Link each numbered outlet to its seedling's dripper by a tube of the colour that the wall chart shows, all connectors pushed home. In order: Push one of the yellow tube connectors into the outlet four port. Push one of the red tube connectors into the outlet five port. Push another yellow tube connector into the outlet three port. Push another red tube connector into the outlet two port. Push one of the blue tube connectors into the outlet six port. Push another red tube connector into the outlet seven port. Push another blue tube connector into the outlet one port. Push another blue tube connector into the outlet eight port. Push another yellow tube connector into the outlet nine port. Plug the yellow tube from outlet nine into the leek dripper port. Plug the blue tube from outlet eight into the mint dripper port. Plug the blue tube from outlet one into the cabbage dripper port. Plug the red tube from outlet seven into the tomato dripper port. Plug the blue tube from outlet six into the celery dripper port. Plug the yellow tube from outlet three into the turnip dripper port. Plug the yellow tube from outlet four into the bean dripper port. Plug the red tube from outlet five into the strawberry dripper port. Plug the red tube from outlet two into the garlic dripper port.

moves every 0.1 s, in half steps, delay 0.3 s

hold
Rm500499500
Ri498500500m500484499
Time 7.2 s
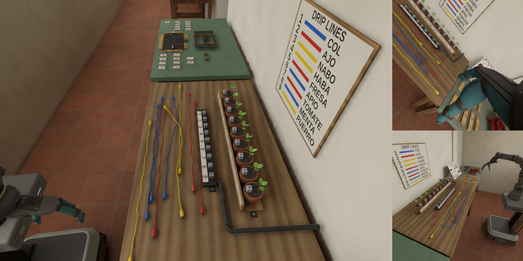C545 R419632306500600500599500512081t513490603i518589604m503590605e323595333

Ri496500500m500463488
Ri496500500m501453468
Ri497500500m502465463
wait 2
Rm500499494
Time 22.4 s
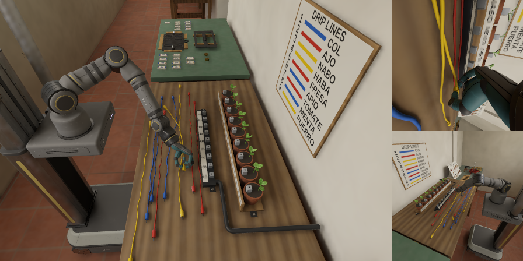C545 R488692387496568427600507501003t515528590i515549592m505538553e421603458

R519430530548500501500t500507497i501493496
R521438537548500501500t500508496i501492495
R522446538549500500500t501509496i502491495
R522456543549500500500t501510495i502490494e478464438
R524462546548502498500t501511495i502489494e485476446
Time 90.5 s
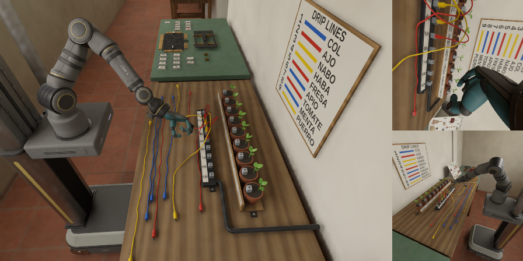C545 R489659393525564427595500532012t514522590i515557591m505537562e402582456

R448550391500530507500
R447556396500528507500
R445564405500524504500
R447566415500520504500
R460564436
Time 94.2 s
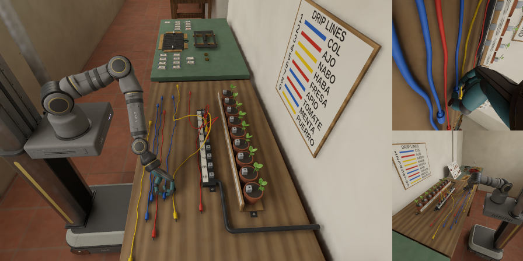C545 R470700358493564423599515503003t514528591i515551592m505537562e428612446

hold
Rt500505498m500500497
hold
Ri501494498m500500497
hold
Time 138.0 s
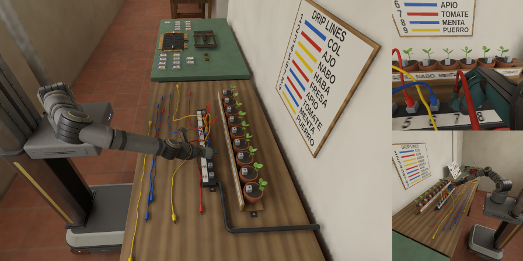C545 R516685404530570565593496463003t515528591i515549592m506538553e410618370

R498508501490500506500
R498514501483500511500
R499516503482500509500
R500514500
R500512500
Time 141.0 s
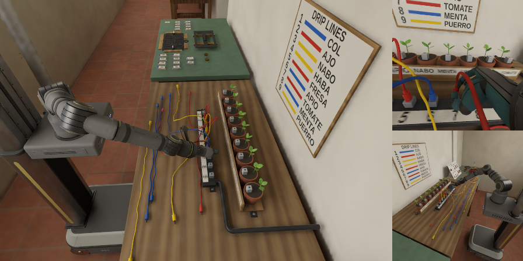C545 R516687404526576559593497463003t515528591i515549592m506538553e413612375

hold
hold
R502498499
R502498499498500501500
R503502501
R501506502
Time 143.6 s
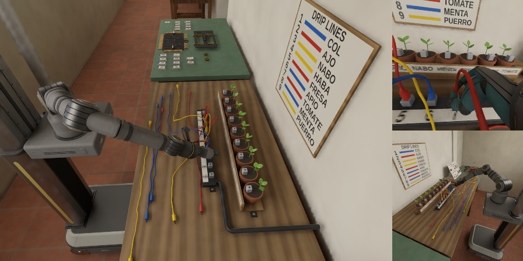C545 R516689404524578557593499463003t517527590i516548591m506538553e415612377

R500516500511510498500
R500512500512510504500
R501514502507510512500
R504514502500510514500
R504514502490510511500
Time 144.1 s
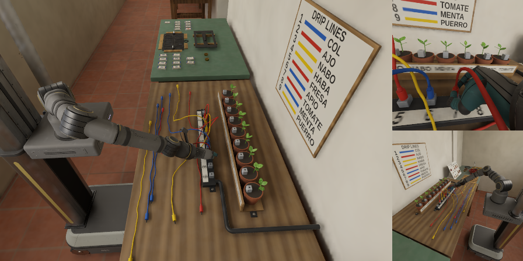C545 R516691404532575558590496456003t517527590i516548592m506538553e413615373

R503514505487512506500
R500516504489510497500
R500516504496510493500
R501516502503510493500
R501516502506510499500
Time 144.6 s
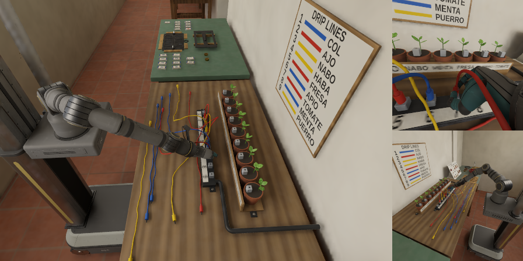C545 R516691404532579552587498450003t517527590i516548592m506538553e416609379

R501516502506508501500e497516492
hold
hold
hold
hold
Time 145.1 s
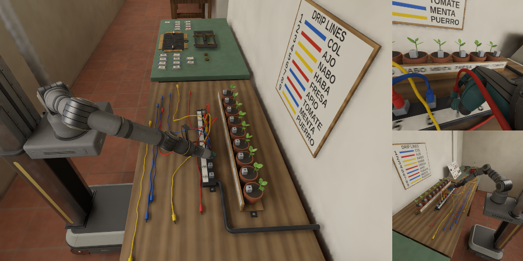C545 R516691404537577551583497445003t517527590i516549592m506538553e415611377

R503508501t500515492i502486491
R503502501502500503500t500505498i501495498
R503500501t500499500i500501500
R502496499t500499500
R493480488t500498500i499503500
R482458478t500497500i500503500
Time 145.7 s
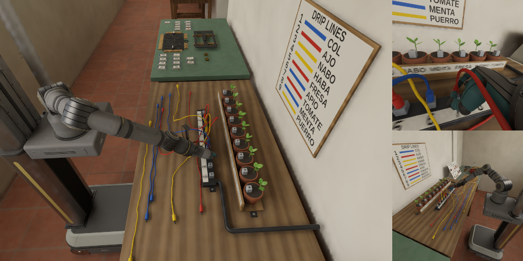C545 R516691404536577552583498445004t517527590i516548592m506538553e415610377

R470424474t499494501i499507500m500500501
R461398482500498500500t499496500m500499505
R454388513502494499500t499499500i499504500
R449392546503490501500t499501500m500500505
R446408579504486502500m500500505
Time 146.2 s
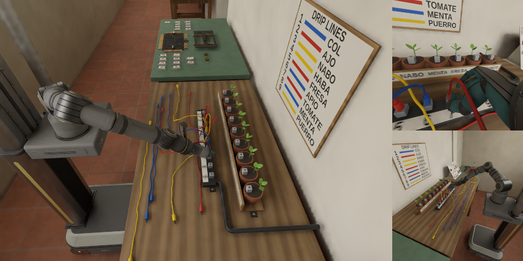C545 R512680400536577552583498445013t516521590i515555592m506537554e410601377

R445426601504482502500i499500500m500500504
R444448613507482503500t499500500m500500503
R444468622507480503500
R449482629507480503500
R456492634507478503500
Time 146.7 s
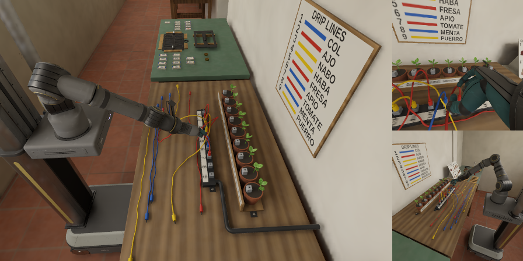C545 R501662415531576557588500453012t515522590i514557592m506537561e400583383

R463500637507476503500
R469506635508476502500
R467512636507476500500
R466516634507476500500e543522513
R458518633507478503500e546526516
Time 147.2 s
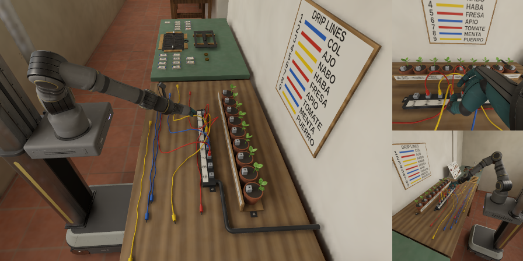C545 R491660443520574564594503467012t514522590i514557592m506537562e401580388

R454520630507478503500e548528520
R448524627507478503500
R446530624506478501500
R442536622506480501500
R440542618506480501500
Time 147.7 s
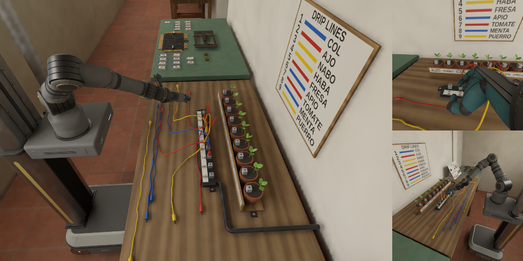C545 R482664472508571570598505483012t514522590i514557592m506537562e411585393

R436552613506482501500
R434560605506484501500
R425566592506486501500
R417572578506488501500e551586532
R421580562503490501500e545594531
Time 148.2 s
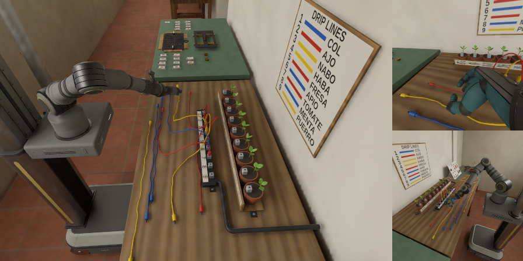C545 R469673496498568573600507497012t514522590i514557592m506537562e423596400

R430588551503492501500e539598532
R454584536
R474570523
R492544510
hold
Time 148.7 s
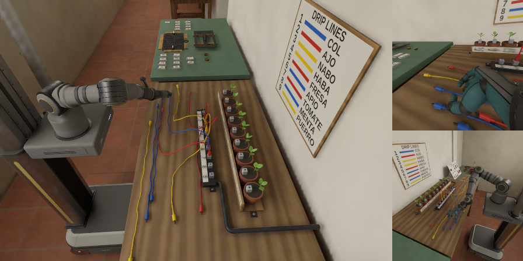C545 R453690510492567574600507504012t514522590i514557592m506537562e432615407

R500506500
hold
hold
hold
R499502513
R496508528500498500500
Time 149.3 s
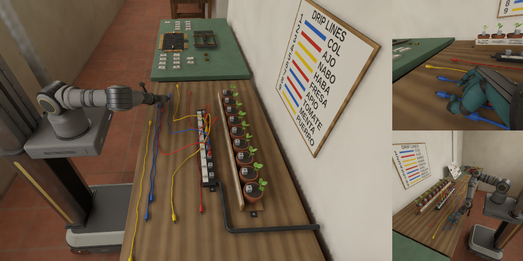C545 R452696512492566574600507504012t514522590i514557592m506537562e434620409

R494516544500496500500
R494522546500494500500
R494524532
R496524517
R498516504
hold
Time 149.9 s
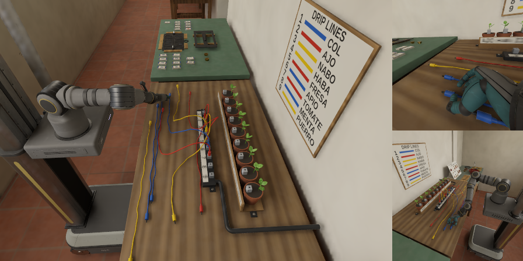C545 R451699518490567574599507507012t514522590i514557592m506537562e435623416

hold
Rm499499501
hold
hold
hold
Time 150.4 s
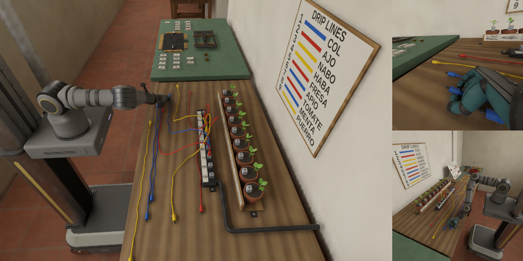C545 R451701520490567574599507507012t514522590i514557592m506537562e435625417

Rt500504500i500495500
R499498498i501495500
Rt501504500i501495500
Ri501495500
R500500500t500501500i500495500
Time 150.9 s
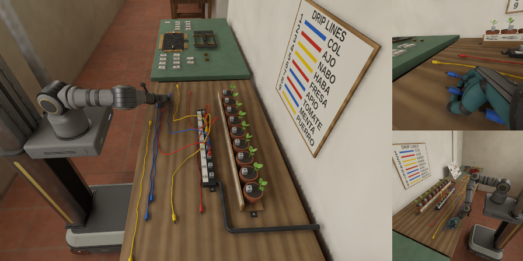C545 R451701520490567574599507507009t514524590i514555592m505536562e435625417

Rt499497500i500495500
R500500500t500498500i500498500
Rt500502499i500497498m500501500
Rt501506498i501495497m501501498
R500498500t501507497i501494496m501500497
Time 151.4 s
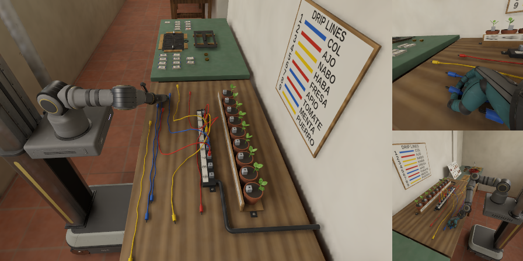C545 R451701520490567574599507507005t514524591i515548592m505536562e435625417

Rt501507498i501494497
Rm500500497
hold
Ri501494497m500500497
hold
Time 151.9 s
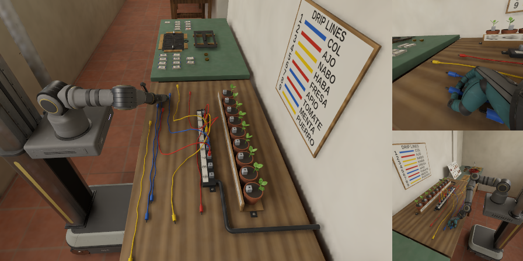C545 R451701520490567574599507507003t515526590i516547591m506536559e435625417

hold
R501478497t501510495i502491495m500500498
R501454497497500499500t501512495i502489494
R507426496490498495500t501512494m500501498e490422504
R512410493478494491500i501488493e479388516
R520406487467492485500m500501499
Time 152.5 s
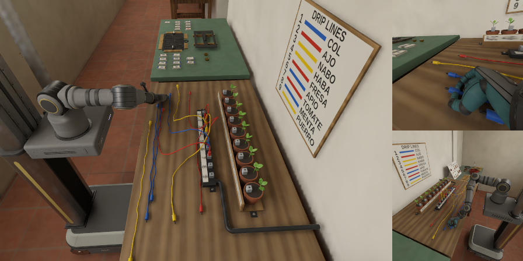C545 R451698520490567574599507507002t515527590i517547592m506536555e435622417

R529412482461490482500t502511495i501489494m500501499
R537420477457490480500t502512494i502489493
R542428476457490480500
R545436474457490480500
R546444471457490480500e444432535
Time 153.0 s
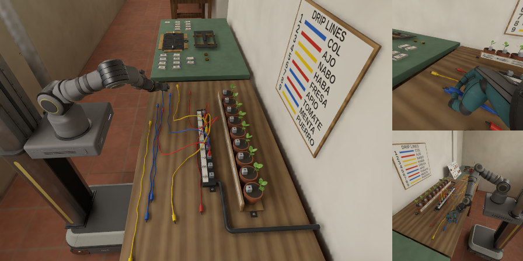C545 R455681516494582557599499512003t515527590i515547592m506538553e428597422

R549454469455490481500
R550462466455488481500
R551470465455488481500
R553476464454490479500
R553482464456490478500
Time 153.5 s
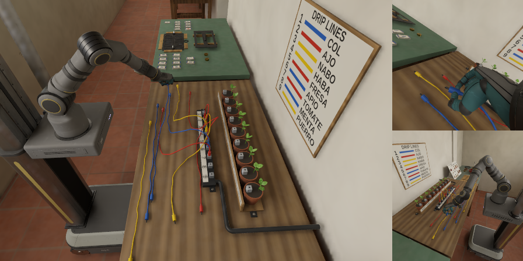C545 R466670510504596528597490521003t515527590i515547592m506538553e416582429

R554486462456490478500
R554488462457490480500
R554492462455490481500
R554496462455490481500
R554498462454488479500
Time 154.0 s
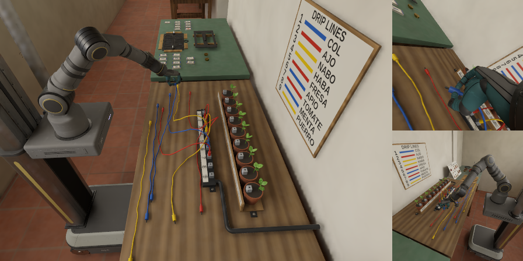C545 R477667501517598497593484533003t515527590i515547592m506538553e415581433

R555500460456488478500
R555502460456488478500
R556506458457490480500
R559506458457490480500
R562510456457490480500
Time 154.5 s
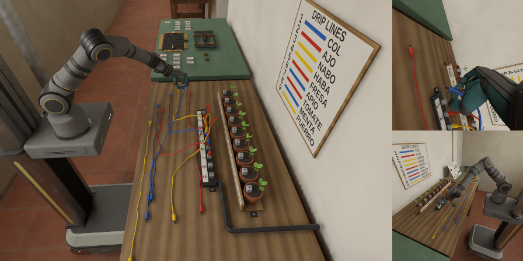C545 R489666493533589469587484546003t515527590i515547592m506538553e417585437

R566512454456490478500
R568522455456488478500
R571534455458488479500e529554517
R566558463469492484500e535568514
R559576470480496491500
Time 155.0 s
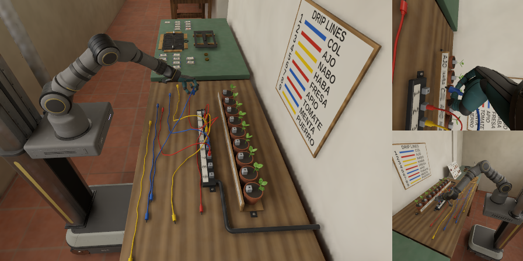C545 R503668483548569446582488557003t515527590i515547592m506538553e421591441

R538578481491498496500
R520566490
R505542497
R501520497
hold
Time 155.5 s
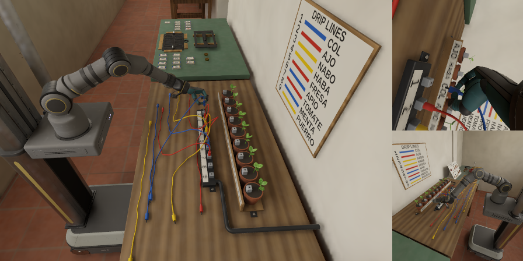C545 R514681477554557438579492561003t515527590i515547592m506538553e427605444

hold
hold
hold
hold
hold
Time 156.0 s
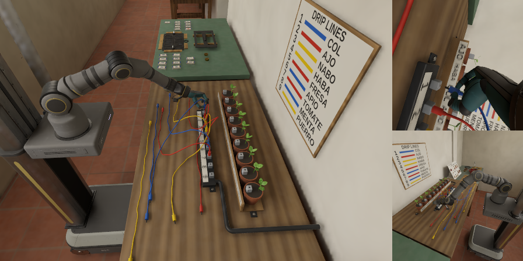C545 R514684477554557438579492561003t515527590i515547592m506538553e427607444

hold
hold
hold
hold
hold
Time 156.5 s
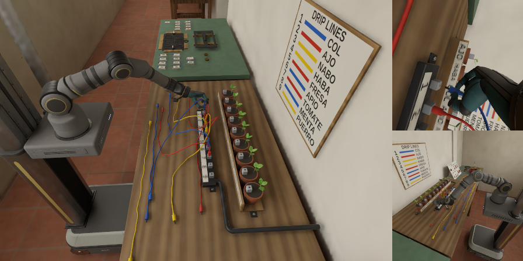C545 R514684477554557438579492561003t515527590i515547592m506538553e427607444

hold
R500508500496500505500
R498514501495500510500
R498518501495500510500
R499516498
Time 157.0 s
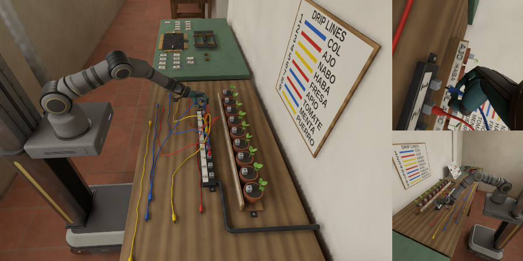C545 R514684477554557438579492561003t515527590i515547592m506538553e427607445

R499516498
R501512497
hold
R501508497
R501506497
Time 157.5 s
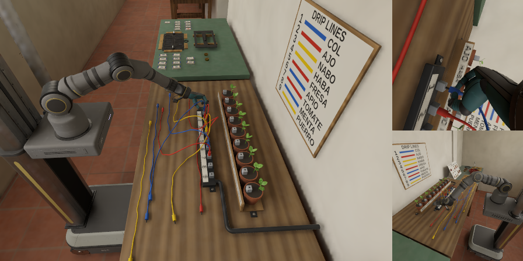C545 R514687477552557436579497561003t514527590i515547592m506538553e428609445

hold
hold
hold
hold
hold
